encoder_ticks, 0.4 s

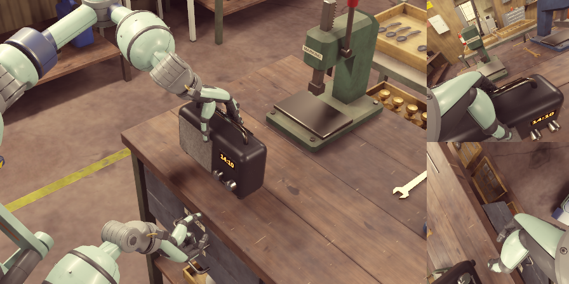R joints 49 5 -72 92 -152 55 -3, 522 231 873, 31 95 -11, 32 -21 -92, 26, tips 15 18 124, 16 75 125, 6 43 74, -10 40 66. L joints -46 102 45 123 56 -82 110, 499 443 997, 19 -10 -98, -50 -86 -1, 84, tips 14 1 124, 22 -102 125, 4 -94 126, -12 -95 122. Torso joints 378. Camera 806 -470 1775, -26 72 -65, 94 34 0
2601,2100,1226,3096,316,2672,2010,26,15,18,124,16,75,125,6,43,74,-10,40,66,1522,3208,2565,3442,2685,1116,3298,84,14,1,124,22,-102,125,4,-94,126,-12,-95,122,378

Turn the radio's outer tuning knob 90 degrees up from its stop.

2608,2056,1228,3030,313,2650,2008,26,15,19,124,16,75,125,6,43,75,-10,40,66,1508,3320,2525,3469,2703,1144,3423,69,17,-39,120,21,-84,129,4,-83,125,-13,-91,122,379
